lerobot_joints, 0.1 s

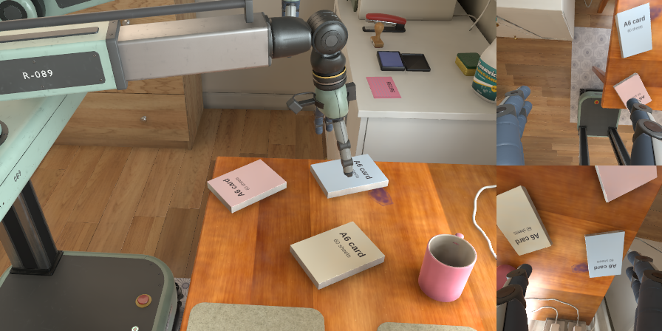R joints -12 92 219 0 -83 -93, 712 -24 905, 15 4 -99, -26 97 0, 126, tips 0 -75 146, 12 74 147, -12 74 147. L joints 9 103 166 0 -103 81, 614 255 1015, 0 0 -100, 0 -100 0, 126, tips 0 75 145, 12 -74 147, -12 -74 147. Torso joints 616. Camera 609 -828 1479, -7 79 -62, 100 8 -2
{"right_j1.pos": -12.4, "right_j2.pos": 91.7, "right_j3.pos": 218.7, "right_j4.pos": 0.2, "right_j5.pos": -82.5, "right_j6.pos": -92.8, "right_grip.pos": 100, "right_thumb_x.pos": 0.0, "right_thumb_y.pos": -74.9, "right_thumb_z.pos": 145.6, "right_index_x.pos": 11.5, "right_index_y.pos": 73.6, "right_index_z.pos": 146.7, "right_middle_x.pos": -11.5, "right_middle_y.pos": 73.6, "right_middle_z.pos": 146.7, "left_j1.pos": 8.6, "left_j2.pos": 103.0, "left_j3.pos": 165.5, "left_j4.pos": 0.0, "left_j5.pos": -103.0, "left_j6.pos": 81.4, "left_grip.pos": 100, "left_thumb_x.pos": 0.0, "left_thumb_y.pos": 75.2, "left_thumb_z.pos": 145.4, "left_index_x.pos": 11.5, "left_index_y.pos": -74.1, "left_index_z.pos": 146.5, "left_middle_x.pos": -11.5, "left_middle_y.pos": -74.1, "left_middle_z.pos": 146.5, "t1.pos": 615.7}

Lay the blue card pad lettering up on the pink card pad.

{"right_j1.pos": -16.4, "right_j2.pos": 88.0, "right_j3.pos": 245.1, "right_j4.pos": 0.3, "right_j5.pos": -76.8, "right_j6.pos": -91.8, "right_grip.pos": 100, "right_thumb_x.pos": 0.0, "right_thumb_y.pos": -74.9, "right_thumb_z.pos": 145.6, "right_index_x.pos": 11.5, "right_index_y.pos": 73.6, "right_index_z.pos": 146.8, "right_middle_x.pos": -11.5, "right_middle_y.pos": 73.6, "right_middle_z.pos": 146.8, "left_j1.pos": 8.6, "left_j2.pos": 103.0, "left_j3.pos": 165.6, "left_j4.pos": 0.0, "left_j5.pos": -103.0, "left_j6.pos": 81.4, "left_grip.pos": 100, "left_thumb_x.pos": 0.0, "left_thumb_y.pos": 75.2, "left_thumb_z.pos": 145.4, "left_index_x.pos": 11.5, "left_index_y.pos": -74.1, "left_index_z.pos": 146.5, "left_middle_x.pos": -11.5, "left_middle_y.pos": -74.1, "left_middle_z.pos": 146.5, "t1.pos": 615.7}
